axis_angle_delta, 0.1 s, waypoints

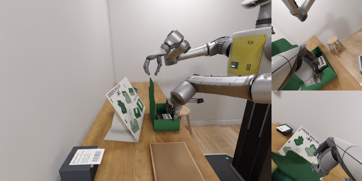R 645 -14 327, 10 0 -99, 99 0 10, 26, tips 15 29 134, 25 72 135, 6 72 135, -11 72 131. L 539 113 109, 0 -21 -98, -1 98 -21, 33, tips 15 -26 134, 25 -75 135, 7 -76 135, -11 -77 131. Base. Camera 739 762 468, 1 -95 -31, -100 0 -4

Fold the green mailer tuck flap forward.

right position: 0.0 -0.1 0.0; rotation: -0.13 -0.11 0.98 1.2; gripper: 2.6; thumb: 0.0 0.1 0.0; middle: 0.0 0.0 0.0
left position: 0.0 0.0 0.0; rotation: 0.96 0.27 -0.04 0.5; gripper: 3.3; thumb: 0.0 0.0 0.0; index: 0.0 0.0 0.0; middle: 0.0 0.0 0.0
base: 0.0 -0.1 0.0
